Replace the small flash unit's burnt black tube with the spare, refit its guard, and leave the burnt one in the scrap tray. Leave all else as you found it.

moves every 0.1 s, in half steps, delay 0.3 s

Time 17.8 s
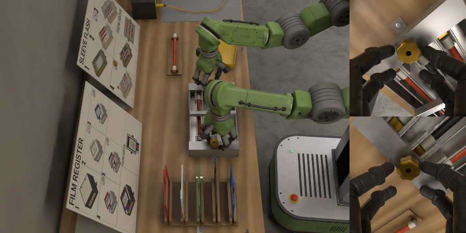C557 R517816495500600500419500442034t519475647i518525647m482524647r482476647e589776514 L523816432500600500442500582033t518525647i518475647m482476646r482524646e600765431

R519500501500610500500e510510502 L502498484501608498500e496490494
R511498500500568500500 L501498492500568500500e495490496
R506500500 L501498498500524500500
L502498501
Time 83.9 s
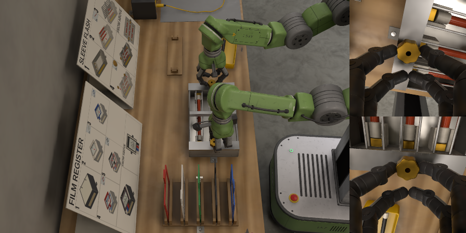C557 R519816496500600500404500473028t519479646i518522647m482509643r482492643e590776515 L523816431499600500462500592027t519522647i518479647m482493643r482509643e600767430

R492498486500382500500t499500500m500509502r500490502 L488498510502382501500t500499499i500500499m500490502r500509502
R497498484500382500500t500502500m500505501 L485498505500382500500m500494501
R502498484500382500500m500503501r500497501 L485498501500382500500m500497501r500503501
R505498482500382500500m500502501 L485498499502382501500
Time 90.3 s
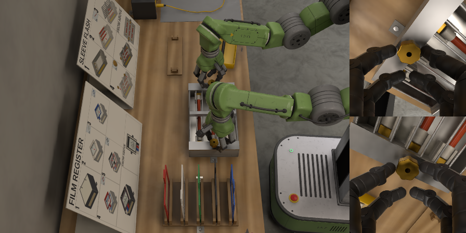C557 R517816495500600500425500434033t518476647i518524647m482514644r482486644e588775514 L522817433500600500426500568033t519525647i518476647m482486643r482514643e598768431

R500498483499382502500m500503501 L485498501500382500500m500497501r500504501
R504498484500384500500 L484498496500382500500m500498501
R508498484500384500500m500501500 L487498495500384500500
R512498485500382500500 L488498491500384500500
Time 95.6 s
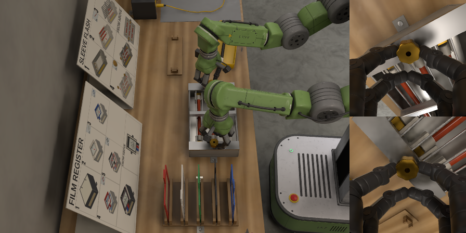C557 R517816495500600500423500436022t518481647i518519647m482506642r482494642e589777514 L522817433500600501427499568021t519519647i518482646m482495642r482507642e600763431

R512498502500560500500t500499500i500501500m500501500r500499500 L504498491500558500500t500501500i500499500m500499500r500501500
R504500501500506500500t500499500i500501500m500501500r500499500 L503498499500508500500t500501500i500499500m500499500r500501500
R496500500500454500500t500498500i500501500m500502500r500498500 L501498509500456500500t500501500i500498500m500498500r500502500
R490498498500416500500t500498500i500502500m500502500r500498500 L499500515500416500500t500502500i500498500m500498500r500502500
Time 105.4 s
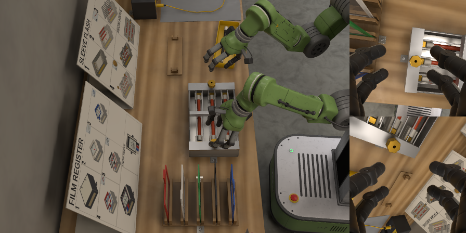C557 R524791494450587501425457449056t518464647i518536646m482535646r482464646e608789515 L519791423457590501491495599056t519536647i518464647m482464646r482536646e614770429

hold
hold
hold
hold
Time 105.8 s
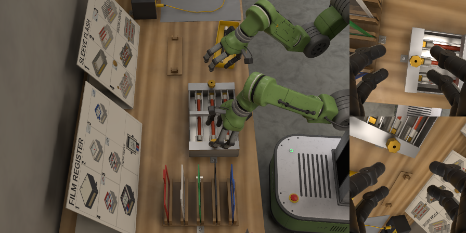C557 R524791494450587501425457449056t518464647i518536646m482535646r482464646e608788514 L519791423457590501491495599056t519536647i518464647m482464646r482536646e614770429

done
